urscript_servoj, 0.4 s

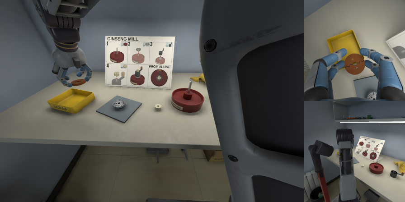R joints -52 21 81 3 49 86, 738 544 130, 27 40 -88, 81 -58 -1, 30, tips 18 -25 145, 18 21 144, -18 34 146, -18 -33 147. Torso joints 181. Camera 336 193 317, 80 3 -60, 4 -100 0
servoj([-0.9004, 0.3692, 1.4198, 0.0473, 0.8526, 1.5005])
rq_move(195)
set_thumb([0.018, -0.025, 0.145])
set_index([0.018, 0.021, 0.144])
set_middle([-0.018, 0.034, 0.146])
set_ring([-0.018, -0.033, 0.147])
set_torso([0.181])

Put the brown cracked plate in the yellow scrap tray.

servoj([-0.9432, 0.5004, 1.3334, 0.1446, 0.7695, 1.3128])
set_thumb([0.018, -0.025, 0.144])
set_middle([-0.018, 0.021, 0.144])
set_ring([-0.018, -0.020, 0.144])
